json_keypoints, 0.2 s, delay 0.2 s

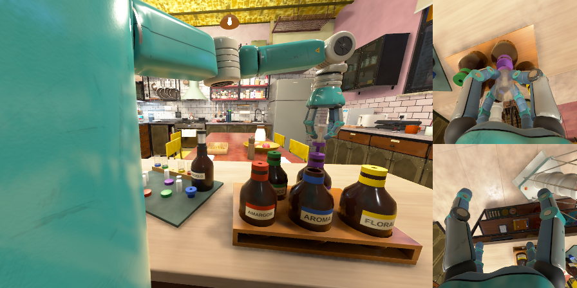R 307 -297 304, 0 0 -100, 0 100 0, 126, tips 0 -73 123, 72 0 123, 0 72 123, -72 0 123. L 590 278 237, 1 0 -100, 98 -21 1, 23, tips 0 18 121, 18 0 122, 0 -19 122, -19 0 122. Base. Head 59 12. Camera 125 80 294, 51 84 -20, 86 -52 0
{"right": {"points": [306.6, -297.7, 423.7, 306.4, -370.4, 303.5, 306.7, -224.3, 303.9], "thumb": [0.0, -72.6, 123.2], "index": [72.4, 0.0, 123.3], "middle": [0.0, 72.4, 123.3], "ring": [-72.4, 0.0, 123.3]}, "left": {"points": [589.6, 277.8, 357.2, 611.6, 273.3, 237.3, 569.1, 282.3, 237.1], "thumb": [0.0, 18.2, 121.4], "index": [18.3, 0.0, 121.6], "middle": [0.0, -18.6, 122.2], "ring": [-18.6, 0.0, 121.9]}, "base": [0.0, 0.0, 0.000], "head": [1.028, 0.202]}

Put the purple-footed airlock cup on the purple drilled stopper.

{"right": {"points": [306.1, -297.6, 423.9, 306.0, -370.4, 303.7, 306.3, -224.3, 304.1], "thumb": [0.0, -72.5, 123.2], "index": [72.3, 0.0, 123.3], "middle": [0.0, 72.3, 123.3], "ring": [-72.3, 0.0, 123.3]}, "left": {"points": [589.5, 278.1, 346.7, 604.3, 275.0, 226.7, 576.1, 281.0, 226.6], "thumb": [0.0, -10.9, 99.4], "index": [-20.6, 0.0, 89.6], "middle": [0.0, 22.2, 85.8], "ring": [21.3, 0.0, 88.0]}, "base": [-0.1, 0.0, 0.000]}
